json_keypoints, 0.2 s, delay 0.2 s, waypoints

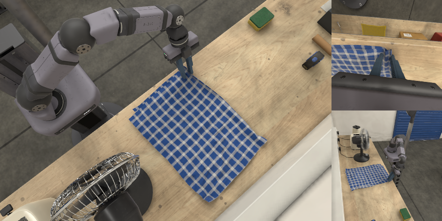R 278 501 18, 38 -2 -93, 7 100 1, 25. Camera 536 183 926, -20 16 -97, 63 78 0
{"arm": {"points": [233.1, 503.9, 129.2, 276.9, 478.8, 18.0, 280.1, 523.9, 18.2]}}

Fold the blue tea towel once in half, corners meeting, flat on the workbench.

{"arm": {"points": [231.7, 507.3, 129.4, 275.4, 486.8, 17.9, 277.8, 524.0, 18.3]}}
